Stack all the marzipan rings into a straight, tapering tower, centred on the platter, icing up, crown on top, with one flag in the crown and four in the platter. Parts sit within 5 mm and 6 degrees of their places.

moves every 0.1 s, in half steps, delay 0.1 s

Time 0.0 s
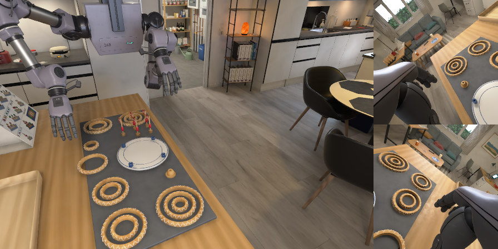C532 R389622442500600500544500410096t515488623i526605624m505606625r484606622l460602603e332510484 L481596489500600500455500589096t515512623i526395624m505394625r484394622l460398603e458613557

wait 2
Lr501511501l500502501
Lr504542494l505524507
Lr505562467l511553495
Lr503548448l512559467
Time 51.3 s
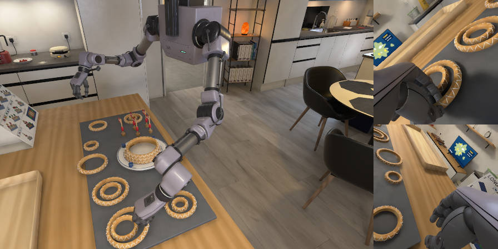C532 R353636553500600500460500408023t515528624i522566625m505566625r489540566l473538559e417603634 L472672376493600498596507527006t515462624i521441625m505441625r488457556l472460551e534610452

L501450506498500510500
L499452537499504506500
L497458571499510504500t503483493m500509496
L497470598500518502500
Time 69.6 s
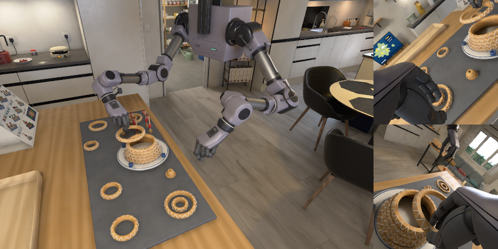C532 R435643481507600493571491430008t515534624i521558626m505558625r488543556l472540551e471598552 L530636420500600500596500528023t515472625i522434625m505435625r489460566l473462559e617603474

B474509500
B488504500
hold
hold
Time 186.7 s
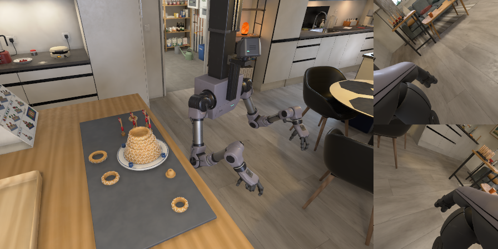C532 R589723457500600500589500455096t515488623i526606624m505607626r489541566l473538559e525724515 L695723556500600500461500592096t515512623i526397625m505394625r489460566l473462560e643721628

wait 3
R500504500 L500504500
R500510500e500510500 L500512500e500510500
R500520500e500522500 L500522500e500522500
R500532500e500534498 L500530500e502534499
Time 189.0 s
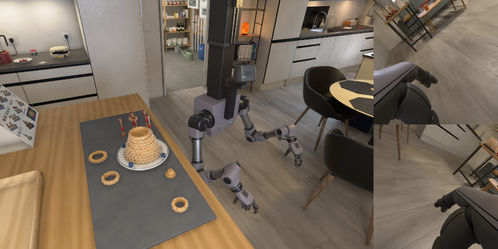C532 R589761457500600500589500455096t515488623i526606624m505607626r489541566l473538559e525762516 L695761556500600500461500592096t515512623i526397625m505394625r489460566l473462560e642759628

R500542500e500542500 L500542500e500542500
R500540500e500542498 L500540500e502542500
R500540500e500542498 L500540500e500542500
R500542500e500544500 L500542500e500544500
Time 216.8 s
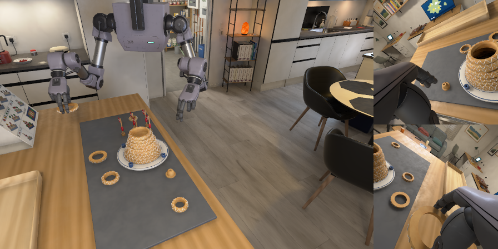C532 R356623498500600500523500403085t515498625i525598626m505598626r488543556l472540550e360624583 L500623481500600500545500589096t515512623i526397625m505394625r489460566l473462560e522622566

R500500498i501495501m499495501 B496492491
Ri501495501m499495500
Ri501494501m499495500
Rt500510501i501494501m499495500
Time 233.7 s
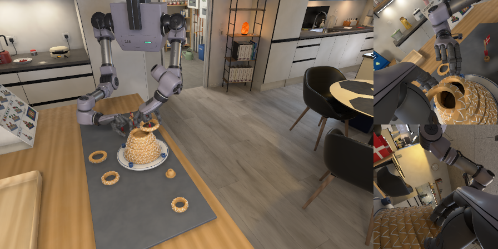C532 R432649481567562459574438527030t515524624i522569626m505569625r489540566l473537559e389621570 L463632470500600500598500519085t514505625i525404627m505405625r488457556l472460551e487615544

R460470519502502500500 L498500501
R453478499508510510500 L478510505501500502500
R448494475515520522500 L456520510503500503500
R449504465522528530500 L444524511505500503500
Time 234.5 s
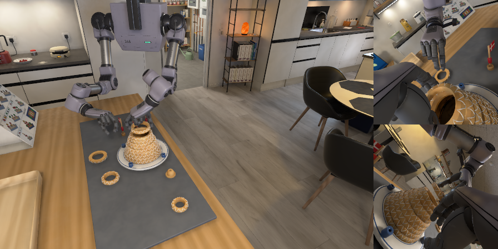C532 R413648475535586463591459490030t515524624i522569626m505569625r489540566l473537559e390621570 L452637473496600504598503519085t514505625i525404627m505405625r488457556l472460551e478616547

R466514471537536527500
R462516468539534526500
R459518465539534524500
R456520462536532519500
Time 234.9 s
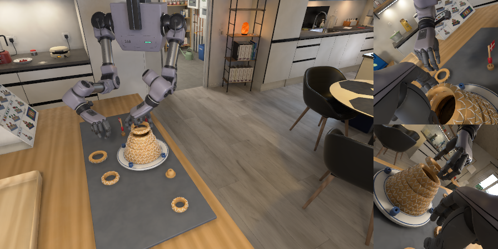C532 R404652469510598482590483460030t515524624i522569626m505569625r489540566l473537559e393616561 L452637472496600504598503519085t514505625i525404627m505405625r488457556l472460551e478616547

R459520467531528516500
R472514481520516509500
R490504491507506504500
L500500502
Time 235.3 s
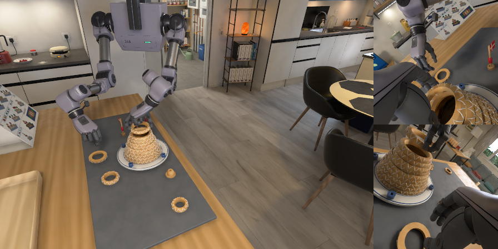C532 R397655464501600501583500444030t515524624i522569626m505569625r489540566l473537559e391610553 L451637472496600504598503519085t514505625i525404627m505405625r488457556l472460551e478616547

hold
hold
hold
R502502500
hold
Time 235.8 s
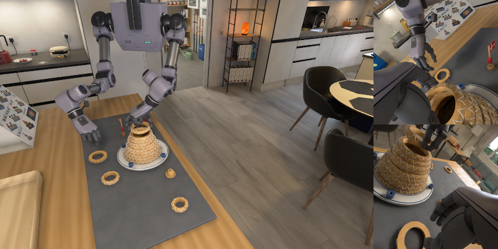C532 R397655464500600500583500444030t515524624i522569626m505569625r489540566l473537559e391611553 L451637473496600504598503519085t514505625i525404627m505405625r488457556l472460551e478616547

hold
hold
L500514498
L501526496501500502500
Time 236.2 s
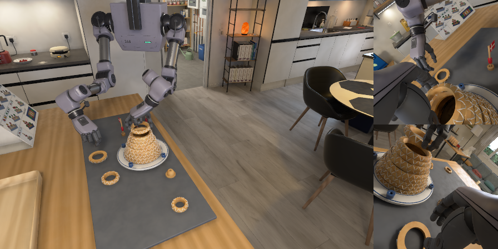C532 R397655464500600500583500444030t515524624i522569626m505569625r489540566l473537559e391611554 L451638472496600504598503519085t514505625i525404627m505405625r488457556l472460551e478616547

L500530498
L500522500
L498512500
hold
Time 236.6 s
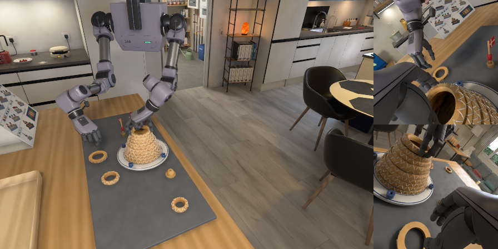C532 R397655464500600500583500444030t515524624i522569626m505569625r489540566l473537559e391611554 L451643472495600504598504519086t514505625i525404627m505405625r488457556l472460551e479617548

hold
hold
R500502500t500499500i500502500m500502500 Lt501493501m500506500
R500504500t500496500i501505500m500505500 Lt500498500i500501500m500502500
R500506500t500492500i501508500m500508500 Lt500501500i500499500m500499500
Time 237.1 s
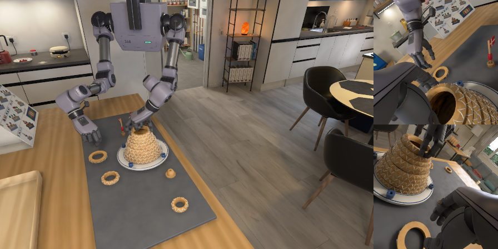C532 R397655464500600500583500444033t515523624i523571626m505571625r489540566l473537559e391611554 L451643472495600504598504519086t515506624i525404627m505405625r488457556l472460551e479617548

R500506500t500490500i501510500m500510500
R500506500t500489500i501511500m500511500 Li500499500m500499500
R500506500t500489500i501511500m500511500 Lt500501500i500499500m500499500
R500508500t500489500i501510500m500510500 Lt500502500m500497500
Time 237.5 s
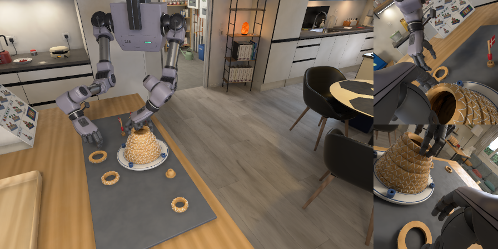C532 R397657464500600500583500444060t515510625i524585626m505585626r489540566l473537559e391611554 L451643472495600504598504519090t514508624i525402627m505403625r488457556l472460551e479617548

R500508500t500489500i501510500m500510500 Lt500504499i500497499m500493500r500501503l500501502
R500508500t500489500i501510500m500510500 Li501495498m500491500r500501505l500501504
R500508500t500489500i501508500m500510500 L500498500i501494498m500494500r500501505l500501505
R500510500i501506500 L500490500t501501500i501494498r500501505l500501505
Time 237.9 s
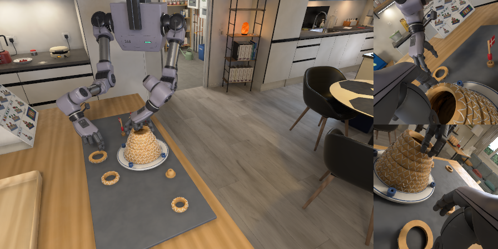C532 R397658464500600500583500444088t515495625i525598626m505598626r489540566l473537559e391611554 L451643472495600504598504519096t514511623i525401626m505394625r488458561l473461555e479617548

R500510500 L500480500i501494498r500501504l500501504
R500510500 L500466500r500501504
R500510500 L508456502500498500500
R500510498 L542462504500492500500l500500501
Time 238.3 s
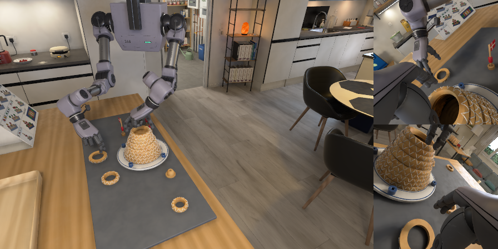C532 R397660464500600500583500444094t515492624i525601626m505601626r489540566l473537559e390611554 L452636472495600504598504519096t515512623i526398626m505394625r489460566l473462559e479616547

R500508498 L583478508500482500500
R502508500 L612494513499470498500
R501508502 L622500515499460498500
R500508502 L626504516499454498500
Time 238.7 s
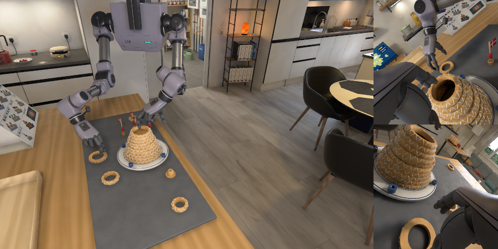C532 R397662464500600500583500444094t515492624i525601626m505601626r489540566l473537559e390611554 L472634474496600502592503539096t515512623i526398625m505394625r489460566l473462560e499620552

R500508498 L626506514499452496500
R500508498 L626508514499450496500
R500506500 L624508514499450496500
R500506500 L620508515499456496500
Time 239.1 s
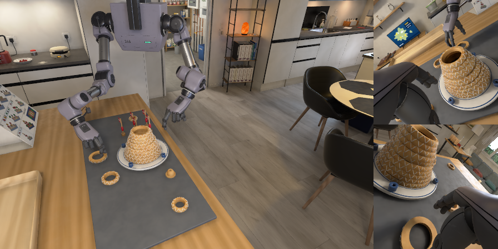C532 R397664464500600500583500444094t515492624i525601626m505601626r489540566l473537559e390611553 L498635477498600500573501568096t515512623i526398625m505394625r489460566l473462560e528618566

R498506500 L618508514499460496500
R500504500 L600508512500470498500
R500504500 L574506508500480500500
L540502504500488500500
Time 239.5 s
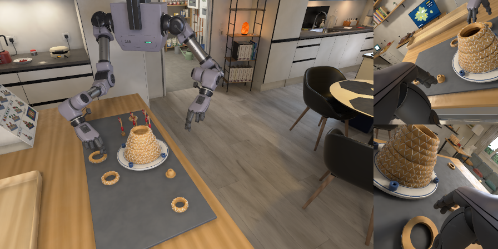C532 R397665464500600500583500444094t515492624i525601626m505601626r489540566l473537559e390611553 L519636480499600500556500583096t515512623i526398625m505394625r489460566l473462560e551605576

L516502502
hold
R500500500
R502502500
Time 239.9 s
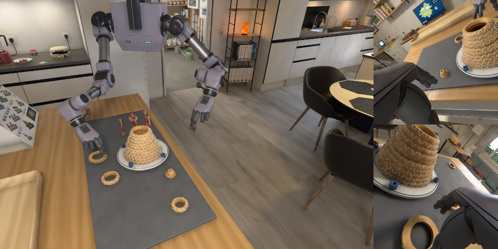C532 R397665464500600500583500444094t515492624i525601626m505601626r489540566l473537559e390611553 L521636480499600500554500584096t515512623i526398625m505394625r489460566l473462560e553603577

R502514500
R502528500
R500538500
R500540500
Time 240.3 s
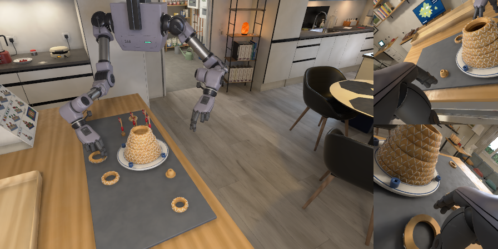C532 R397670464500600500583500444094t515492624i525601626m505601626r489540566l473537559e389610553 L521636480500600500554500584096t515512623i526398625m505394625r489460566l473462560e553603577

R500534500
R500524500
R500512500
hold
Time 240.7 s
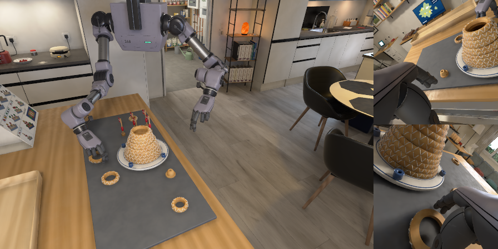C532 R397675464500600500583500444094t515492624i525601626m505601626r489540566l473537559e389610552 L521636480500600500554500584096t515512623i526398625m505394625r489460566l473462560e553603577

hold
Rt500502501m500499500
Rt500506500i500497499m500496499
Rt500505500i500497500m500496500
Rt500503500i500497500m500495500
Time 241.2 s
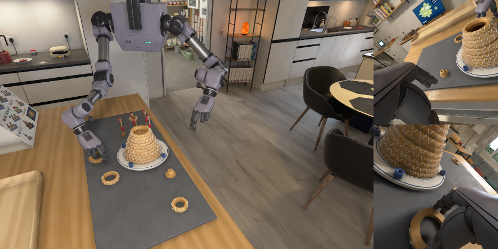C532 R397675464500600500583500444087t515496625i525598626m505598625r489540566l473537559e389610552 L521636480500600500554500584096t515512623i526398625m505394625r489460566l473462560e553603577

Ri500496500m500495500
Rt500501499m500495500
Rt500503500i500497500m500495500
Rt500502500i500496500m500499500
Rt500499500
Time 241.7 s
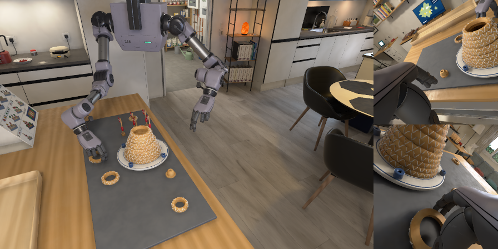C532 R397675464500600500583500444081t515497624i525592626m505593625r489540566l473537559e389610552 L521636480500600500554500584096t515512623i526398625m505394625r489460566l473462560e553603577

Rt500501500i500501500
Rt500507501i500501500m500497500r500500499l500501499
R500500500t500512501i500498500m500495500r500500497l500500498
Rt500513501i500495500m500494499l500500497
Rt500511501i500494501m500493500r500500497
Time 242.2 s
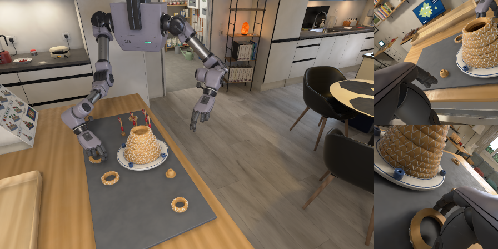C532 R397675464500600500583500444078t515500625i525593625m505593625r489540564l473537557e389610552 L521636480500600500554500584096t515512623i526398625m505394625r489460566l473462560e553603577

Rt501511501i500493501m500492500r500500497l500500498
Rr500500497l500500498
Rr500500497l500500498
Ri500495500r500501497l500500498 L496498499t500499500i500499500m500502500
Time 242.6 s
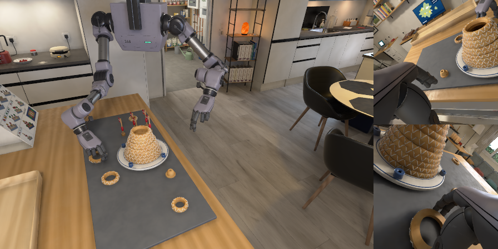C532 R397675464500600500583500444076t515500625i525591626m505591625r489540560l473537555e389610552 L521636480500600500554500584096t515512623i526398625m505394625r489460566l473462560e553603577

R500492500 L470492495502502507500t500501500m500501500
R500482500i500496500r500501498l500501498 L441486490507504514500t500494502i500503501m500505500r500500499l500500499
R498468500 L411482484513506524500t500497501i500501500m500503500r500501500l500501500
R498456500499500498500r500501498 L395478483517506531500l500500501
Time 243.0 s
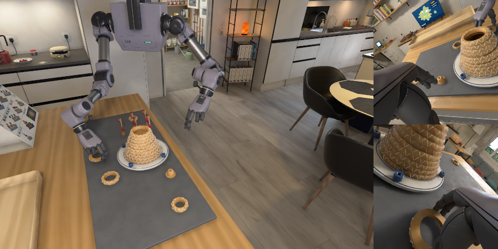C532 R397672464500600500583500444076t515500625i525591626m505591625r488541557l473538552e389610553 L510634478490599505556501583094t515508624i525400626m505398625r489460565l473463559e544609572

R494436509494504484500 L383474482522506538500i500498499r500500501l500500501
R486422517485508470500r500501499l500501499 L381476481523508541500i500497499
R480422522479510458500 L383478482524510543500
R480426522475510451500 L382478479528510546500
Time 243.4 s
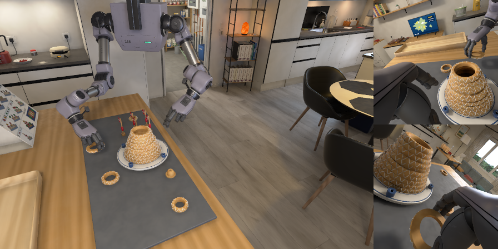C532 R396657467518598490578480441076t515500625i525591626m505591625r488542556l473539551e384617561 L485629475464590522560504580093t515508624i525402627m505398625r489460566l473463560e525616558

R482434522472510448500 L382478477530510546500
R484440523472510448500l500501499 L383480480530508546500
R484444523470510447500 L381480481532508547500
R485446521470510447500 L383480480532508545500
